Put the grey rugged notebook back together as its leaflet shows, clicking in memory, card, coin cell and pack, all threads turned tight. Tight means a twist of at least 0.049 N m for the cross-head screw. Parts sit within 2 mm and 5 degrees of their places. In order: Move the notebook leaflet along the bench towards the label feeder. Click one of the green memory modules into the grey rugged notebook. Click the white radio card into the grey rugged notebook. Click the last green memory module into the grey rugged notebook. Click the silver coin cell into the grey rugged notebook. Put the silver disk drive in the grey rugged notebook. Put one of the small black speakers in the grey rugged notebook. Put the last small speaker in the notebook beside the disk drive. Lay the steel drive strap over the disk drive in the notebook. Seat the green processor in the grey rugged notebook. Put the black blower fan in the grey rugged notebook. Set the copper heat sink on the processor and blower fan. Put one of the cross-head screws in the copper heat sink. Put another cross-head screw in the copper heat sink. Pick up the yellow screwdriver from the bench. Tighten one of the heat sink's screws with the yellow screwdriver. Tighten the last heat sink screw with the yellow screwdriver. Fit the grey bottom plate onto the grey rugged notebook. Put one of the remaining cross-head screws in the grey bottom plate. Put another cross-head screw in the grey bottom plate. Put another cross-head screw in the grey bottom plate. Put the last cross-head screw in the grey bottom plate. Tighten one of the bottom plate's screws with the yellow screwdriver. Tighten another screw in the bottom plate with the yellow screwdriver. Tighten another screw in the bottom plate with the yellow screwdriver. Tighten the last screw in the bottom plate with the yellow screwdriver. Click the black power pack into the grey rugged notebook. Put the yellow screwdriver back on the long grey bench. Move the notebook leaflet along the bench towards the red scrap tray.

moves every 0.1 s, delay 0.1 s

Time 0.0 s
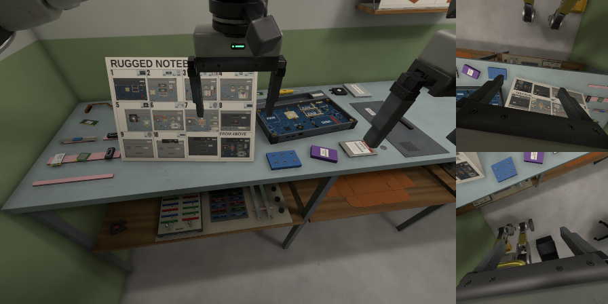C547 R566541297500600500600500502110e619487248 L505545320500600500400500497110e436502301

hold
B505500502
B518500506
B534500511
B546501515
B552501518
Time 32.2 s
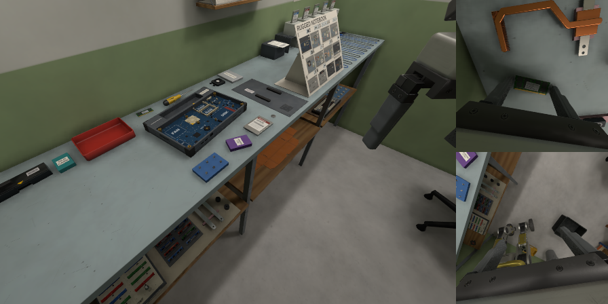C547 R566541297500600500600500502110e619487248 L316611267500600500589500545077e371529230

L500501500500500500490
L500501500500500500490
L500501500500500500490
hold
hold
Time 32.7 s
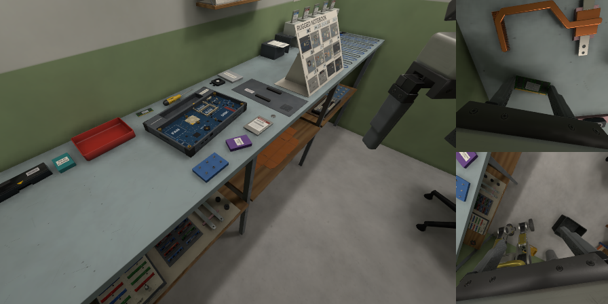C547 R566541297500600500600500502110e619487248 L316611267500600500589500545067e371529230

hold
hold
L500495501
L501488501
L501476500
L503467501500498500500
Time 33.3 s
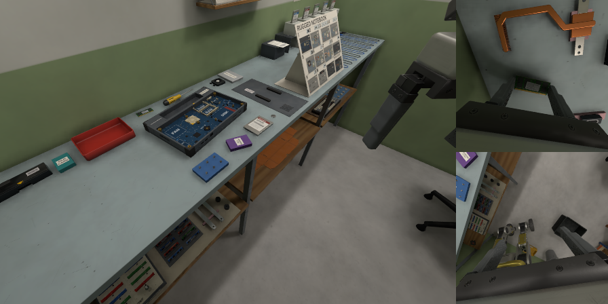C547 R566541297500600500600500502110e619487248 L316607267499600500589500545067e372529228

L512465507499494500500
L524468514499489500500
L539476522500483500500
L551483528500478499500
L557487532500475499500
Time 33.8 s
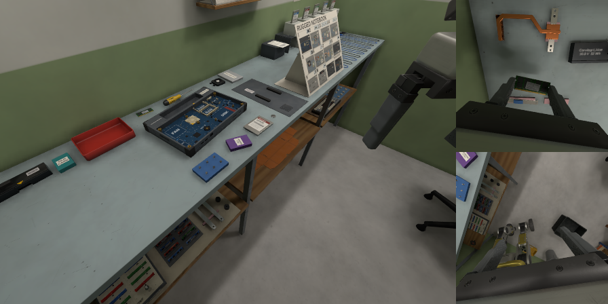C547 R566541297500600500600500502110e619487248 L326592273499600500581501558067e373531218

L560488534500474499500
L561488535500473499500
L561489535500473499500
L558490533500475499500
L552491529500478499500
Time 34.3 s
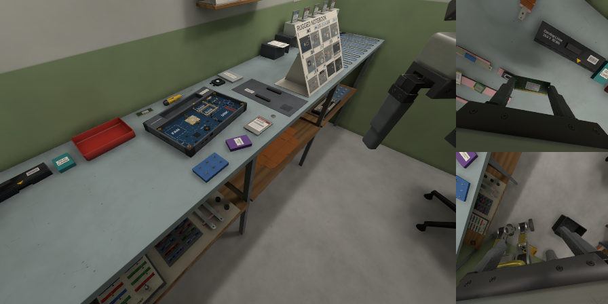C547 R566541297500600500600500502110e619487248 L360585293499600500541501591067e372529220

L538493521500483499500
L524496513500489499500
L512498506500495499500
hold
hold
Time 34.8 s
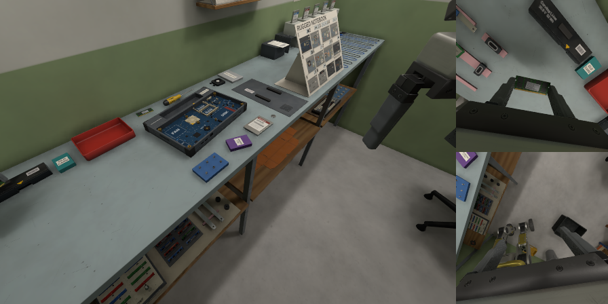C547 R566541297500600500600500502110e619487248 L375582301499600500519500598067e371526229

hold
B501500497
B502500490
B504500479
L501500501 B506500467
R501500500 L501500502 B508500456
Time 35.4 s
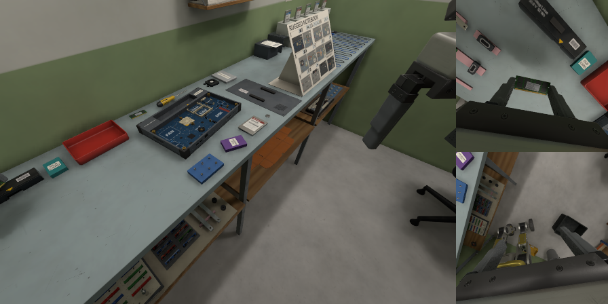C546 R566541297500600500600500502110e619487248 L375582301500600500520500598067e371526229

B510499447
B511499440
B512499433
B513499427
R500500499 L501500500 B514499423
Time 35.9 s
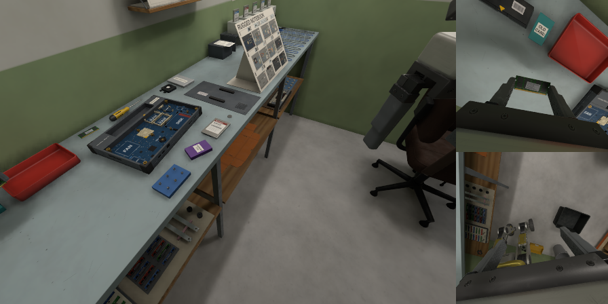C547 R566541297500600500600500502110e619487248 L375582301500600500520501598067e371526229

L501500501 B514499422
R501500500 B515499421
B514499422
B514499425
B513499430
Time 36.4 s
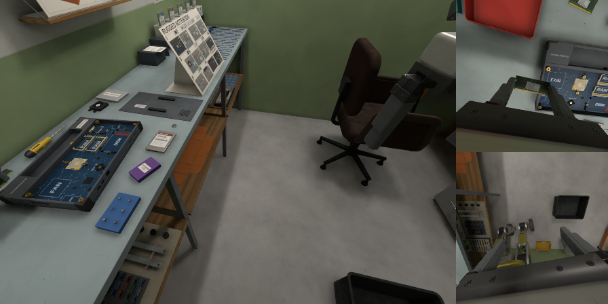C547 R566541297500600500600500502110e619487250 L375582301500600499520501598067e371526225

B512500436
B510500443
L499500499 B508499452
R499500500 B507499462
B505500473
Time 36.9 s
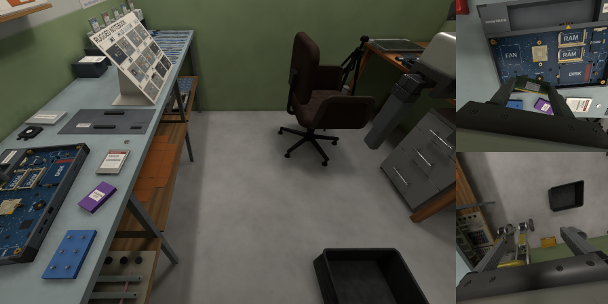C547 R566541297500600500600500502110e619487249 L375582301500600499520501598067e371526227

L499500499 B503500484
R499500500 L499500498
hold
hold
hold
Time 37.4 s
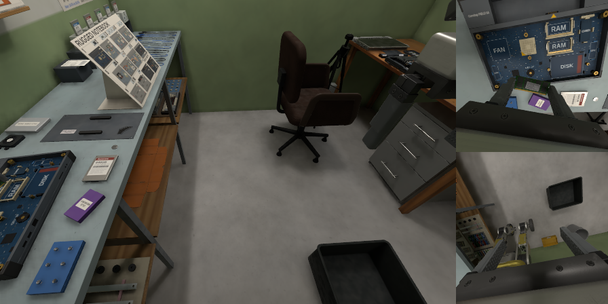C547 R566541297500600500600500502110e619487248 L375582301500600500520500598067e371526229

hold
L494504506500497500500
L487509513500492500500
L476516524500485500500
L468521533500481501500
L467525534500480501500
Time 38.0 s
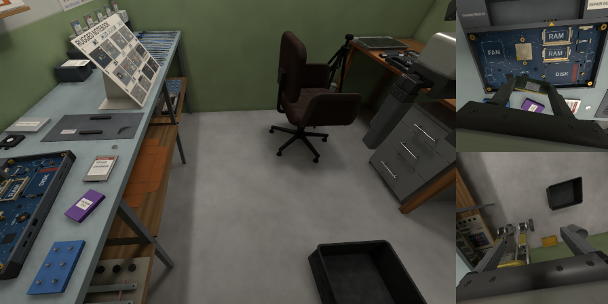C546 R566541297500600500600500502110e619487248 L369586306500600499508501600067e371525235

L471526530501483501500
L481523519501489501500
L491519509501494501500
L497513503
L499508501
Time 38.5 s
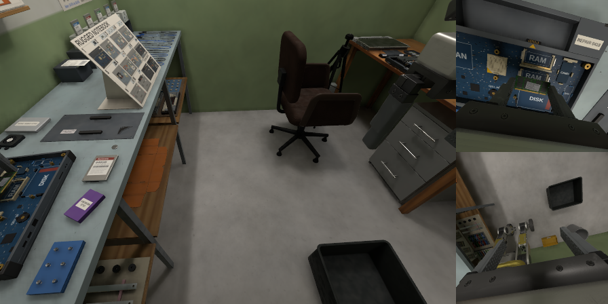C547 R566541297500600500600500502110e619487248 L357598319499600499482501598067e374526251

hold
L500501500
hold
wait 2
L500502500
L500505500
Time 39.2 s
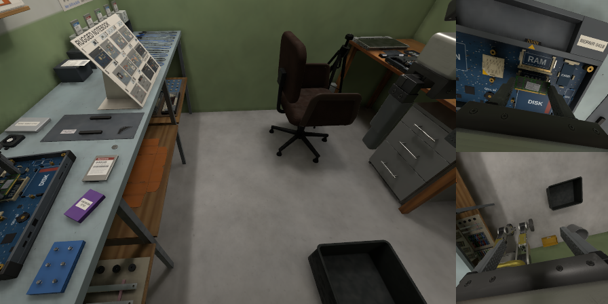C547 R566541297500600500600500502110e619487248 L357600319499600500482500598067e375526252

L500508500
L500509500
L500507500
L500504501
hold
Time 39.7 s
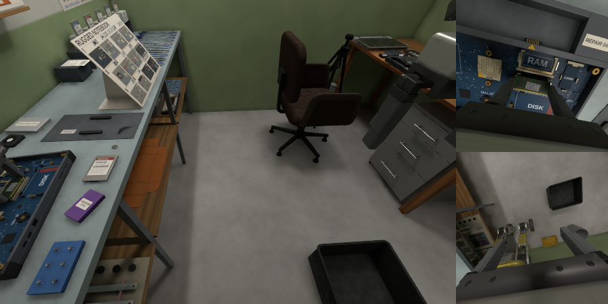C547 R566541297500600500600500502110e619487248 L357604319499600500482500598067e375527253

L500501500
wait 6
L499501499
L498501499499500500510
L498501499499500500505
hold
hold
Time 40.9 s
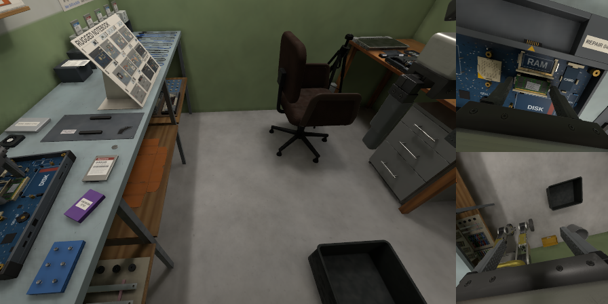C547 R566541297500600500600500502110e619487248 L356604319499600499482501598073e375527254

L501500500
L501497500
L501494500500500499500
L500495500501500499500
hold
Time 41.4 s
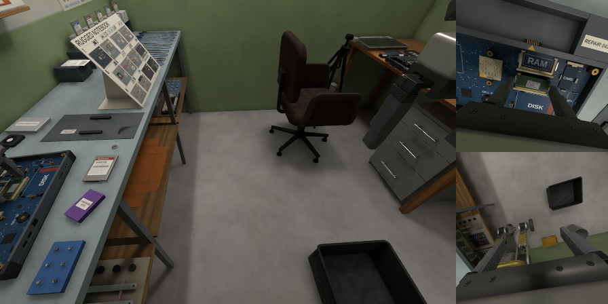C547 R566541297500600500600500502110e619487248 L356603319500600499482501598072e375527253

hold
L500500500500500500460
L500500500500500500460
L500500500500500500462
hold
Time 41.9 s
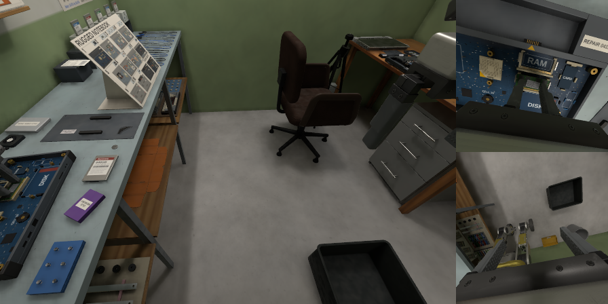C547 R566541297500600500600500502110e619487248 L356603319500600500482500598020e375527253

hold
L500501500
L500502500
L500505500
L500507500
L500509500
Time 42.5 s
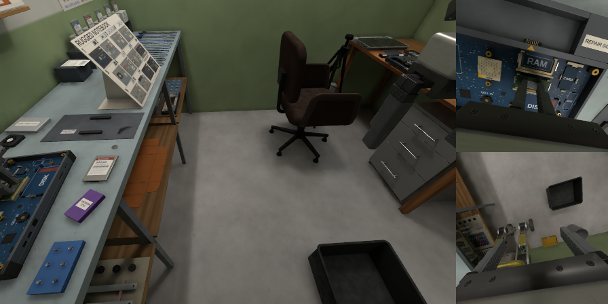C547 R566541297500600500600500502110e619487248 L356604319500600500482500598020e375527253

L500511500
L500514500
L500517500
L500518500
L500519500
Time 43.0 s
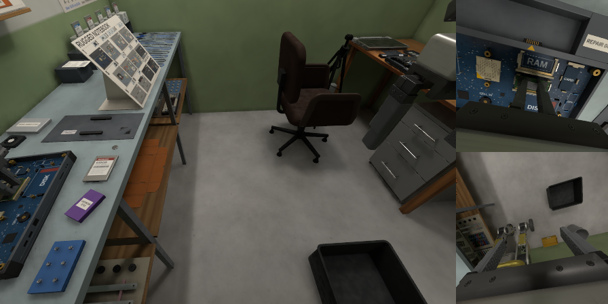C546 R566542297500600500600500502110e618487249 L356605320500600500482500598020e374528255

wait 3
L500515500
L500509500
L501497500
L501484499500502500500
L503472497500508500500
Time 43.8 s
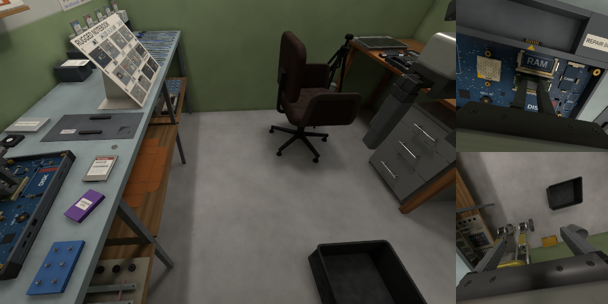C547 R566541297500600500600500502110e619487248 L356604319500600499482501598020e375527253

L506469494500516500500
L510476490500527500500
L513484486500537500500
L515488485500542500500
L516490484500544500500
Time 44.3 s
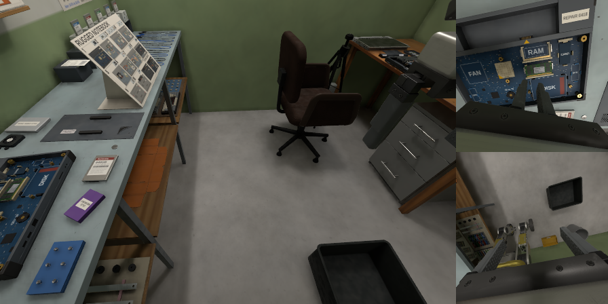C547 R566541297500600500600500502110e619487248 L361591314499600500529500596020e373525245

L516490484500545500500
L516491484499545500500
L516491484499545499500
L516491484499545499500
L515491485500542500500
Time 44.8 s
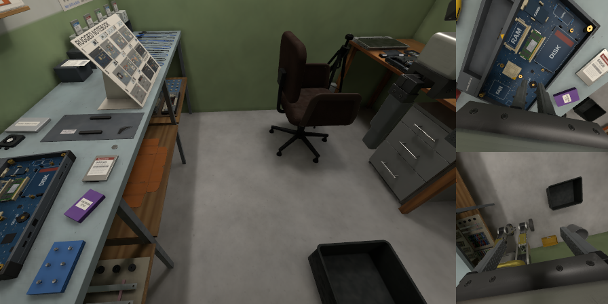C547 R566541297500600500600500502110e619487248 L370585306499600500590501543020e371525234

L513492486500538500500
L510494490500528499500
L506497494500517499500
L503499497500508500500
hold
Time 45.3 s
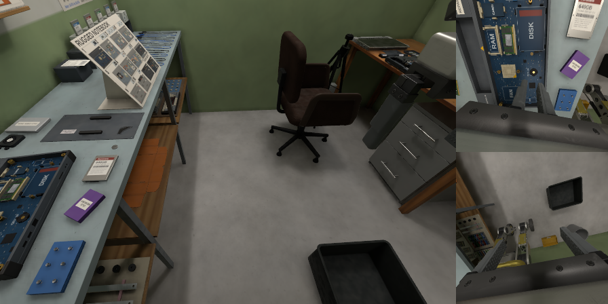C547 R566541297500600500600500502110e619487248 L375582300500600501600500491020e371526228

hold
hold
B504500503
B516500510
B532500518
L500502503499500500500 B541501523
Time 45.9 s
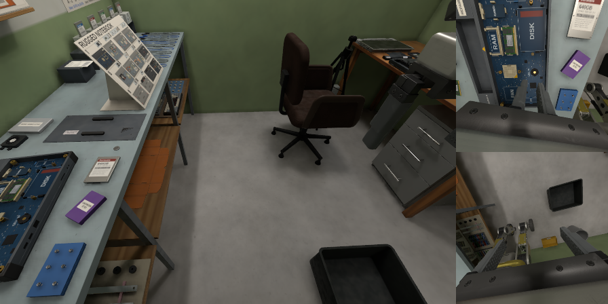C546 R566541297500600501600500502110e619487246 L375582300499600501600501491020e371526228

L499501502 B540501522
L499500499 B529501516
L500499498 B512500508
B500500506
B497500511
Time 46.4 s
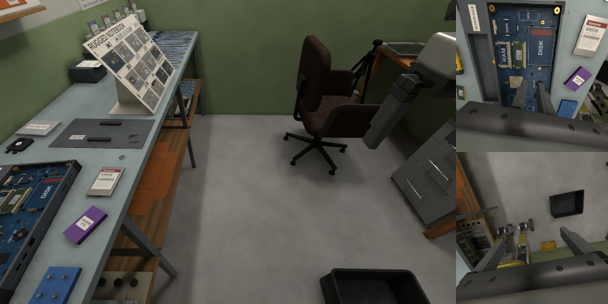C547 R566542297500600500600500502110e619487248 L375582300500600500600500491020e371526228

B498500520
L499501501 B499500529
R499500501 B499500537
B499500545
L500500499 B498500552
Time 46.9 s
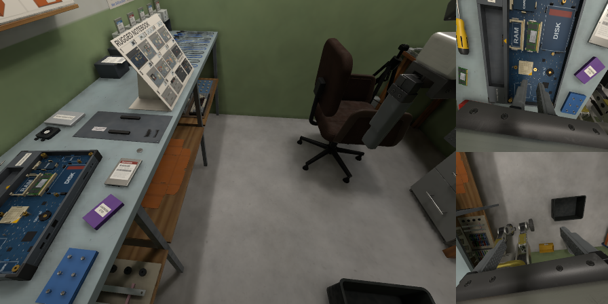C547 R566541297500600500600500502110e619487248 L375582300499600500600501491020e371526228

B498500558
B498500563
L499500499 B498500569
B497499573
B497499577
